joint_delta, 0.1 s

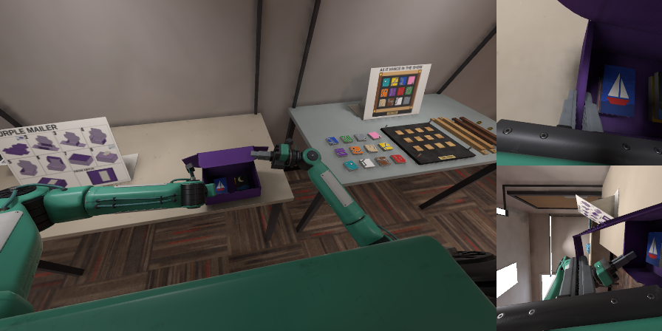R joints 14 29 -17 106 113 -54 10, 558 -108 992, 24 97 5, 19 0 -98, 2. L joints 68 36 -101 119 26 -80 95, 533 109 834, 57 1 -82, 1 -100 0, 9. Torso joints 661. Base. Camera 131 -13 1448, 64 -11 -76, -17 -99 0

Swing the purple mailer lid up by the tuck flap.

R484470520484510475378498 L500500500501500503498491 B500500500
